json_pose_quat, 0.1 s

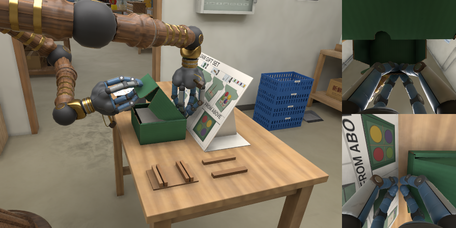R 870 -9 85, 0 0 -100, -72 70 0, 14, tips 0 -16 179, 17 0 179, 0 17 179, -16 0 178. L 684 22 184, 95 1 30, 20 71 -67, 8, tips 0 13 179, 13 0 179, -2 -14 178, -14 -1 178. Base. Camera 512 -891 505, 29 86 -42, 95 -30 4
{"right": {"position": [0.870, -0.009, 0.085], "rotation": [0.001, -0.388, 0.922, 0.000], "gripper": 0.014, "thumb": [0.000, -0.016, 0.179], "index": [0.017, 0.000, 0.179], "middle": [0.000, 0.017, 0.179], "ring": [-0.016, 0.000, 0.178]}, "left": {"position": [0.684, 0.022, 0.184], "rotation": [0.747, -0.230, 0.546, -0.302], "gripper": 0.008, "thumb": [0.000, 0.013, 0.179], "index": [0.013, 0.000, 0.179], "middle": [-0.002, -0.014, 0.178], "ring": [-0.014, -0.001, 0.178]}, "base": [0.000, 0.000, 0.000]}

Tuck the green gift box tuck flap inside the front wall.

{"right": {"position": [0.870, -0.009, 0.084], "gripper": 0.016, "thumb": [0.000, -0.019, 0.179], "index": [0.019, 0.000, 0.179], "middle": [0.000, 0.021, 0.179], "ring": [-0.019, 0.000, 0.178]}, "left": {"position": [0.687, 0.023, 0.181], "rotation": [0.743, -0.232, 0.552, -0.299], "gripper": 0.000, "thumb": [0.000, 0.008, 0.176], "index": [0.005, 0.000, 0.174], "middle": [0.000, -0.008, 0.174], "ring": [-0.007, 0.000, 0.174]}}
